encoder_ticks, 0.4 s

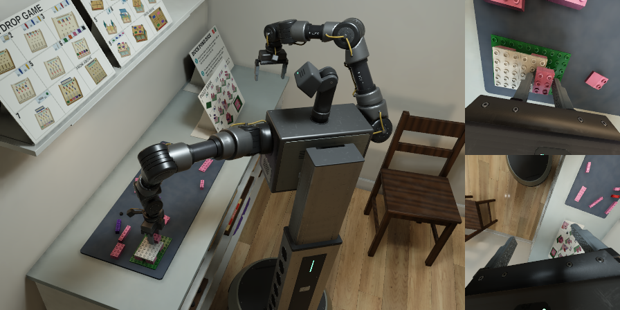R joints 155 -14 -133 84 -25 67 -155, 453 61 1298, 0 0 -100, 0 100 0, 110. L joints 58 122 -123 116 -28 -7 -47, 16 625 858, 0 0 -100, 85 -52 0, 40. Torso joints 788. Base. Camera -1102 649 2266, 73 -21 -66, -22 -97 6
3809,1887,539,3002,1765,2810,285,110,2712,3431,647,3363,1726,1973,1517,40,788,0,0,2048

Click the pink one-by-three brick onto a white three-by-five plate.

3808,1887,539,3002,1765,2810,285,110,2691,3449,683,3381,1709,1978,1523,40,788,0,0,2048
